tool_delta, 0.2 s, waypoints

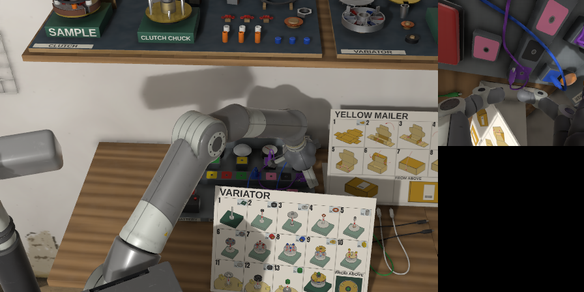R 258 1222 1302, 30 92 24, -24 -18 96, 20, tips 0 -22 158, 30 124 157, 0 21 160, -30 123 158. Base. Camera 2160, -2 64 76, 100 2 0

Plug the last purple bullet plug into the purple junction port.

R503500503494522506499t500500500i500500500m500500500r500503497 B500500500
